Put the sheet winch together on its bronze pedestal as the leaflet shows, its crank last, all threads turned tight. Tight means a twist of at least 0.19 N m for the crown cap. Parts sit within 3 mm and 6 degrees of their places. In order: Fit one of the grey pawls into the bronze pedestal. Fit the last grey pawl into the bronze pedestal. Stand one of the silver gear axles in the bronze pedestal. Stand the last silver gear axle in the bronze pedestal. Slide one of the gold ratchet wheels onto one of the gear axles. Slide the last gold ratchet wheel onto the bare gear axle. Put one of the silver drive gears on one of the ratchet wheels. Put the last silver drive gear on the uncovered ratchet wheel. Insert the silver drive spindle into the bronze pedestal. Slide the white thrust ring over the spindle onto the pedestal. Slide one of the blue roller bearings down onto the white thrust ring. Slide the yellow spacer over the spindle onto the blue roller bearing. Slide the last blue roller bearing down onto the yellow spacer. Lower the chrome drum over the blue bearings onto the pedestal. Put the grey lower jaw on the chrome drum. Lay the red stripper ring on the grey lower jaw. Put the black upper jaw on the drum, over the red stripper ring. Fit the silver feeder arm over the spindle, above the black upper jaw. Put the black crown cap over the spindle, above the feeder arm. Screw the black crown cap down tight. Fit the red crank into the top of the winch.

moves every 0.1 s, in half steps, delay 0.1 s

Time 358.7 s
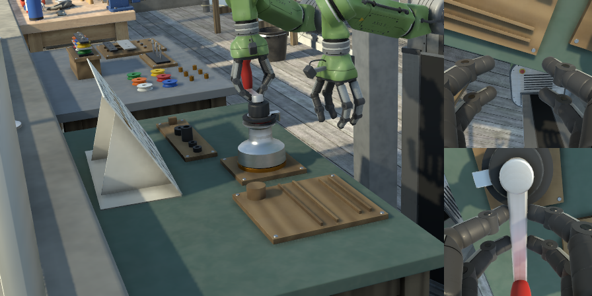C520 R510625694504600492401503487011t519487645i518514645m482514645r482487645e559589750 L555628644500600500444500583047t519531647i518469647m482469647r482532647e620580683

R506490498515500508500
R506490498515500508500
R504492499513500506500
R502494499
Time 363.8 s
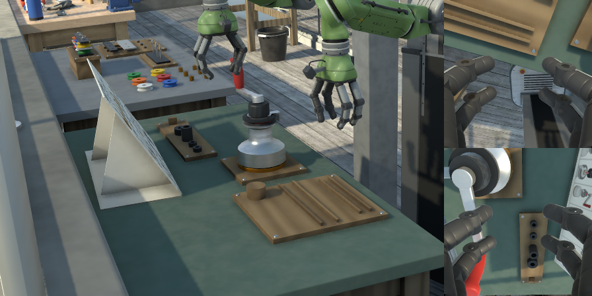C520 R489606684501600500405501469050t519467647i518533647m482533646r482467647e542568735 L555628644500600500444500583047t519531647i518469647m482469647r482532647e621580683

hold
hold
hold
hold
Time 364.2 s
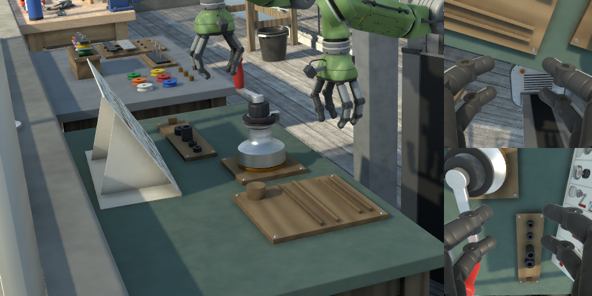C520 R489606684500600500405500469050t519467647i518533647m482533646r482467647e542568735 L555628644500600500444500583047t519531647i518469647m482469647r482532647e621580683

hold
hold
hold
hold
hold
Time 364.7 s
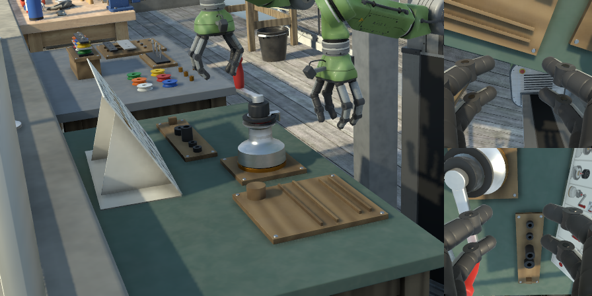C520 R489606684500600500405500469050t519467647i518533647m482533646r482467647e542568735 L555628644500600500444500583047t519531647i518469646m482469647r482532647e621580683

hold
hold
hold
hold
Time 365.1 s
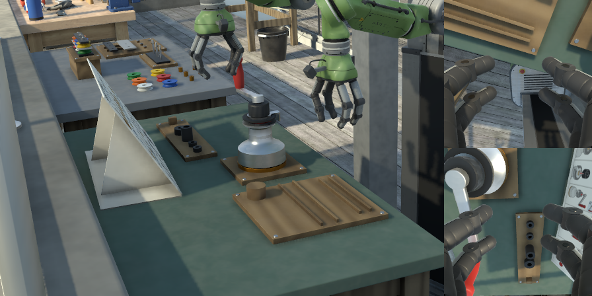C520 R489606684500600500405500469050t519467647i518533647m482533646r482467647e542568735 L555628644500600500444500583047t519531647i518469647m482469647r482532647e620580683

hold
hold
hold
hold
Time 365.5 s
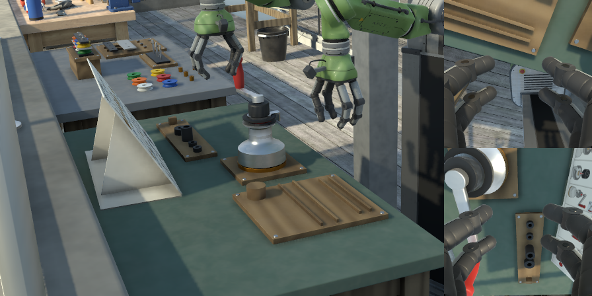C520 R489606684500600500405500469050t519467647i518533647m482533646r482467647e542568735 L555628644500600500444500583047t519531647i518469646m482469647r482532647e621580683

done
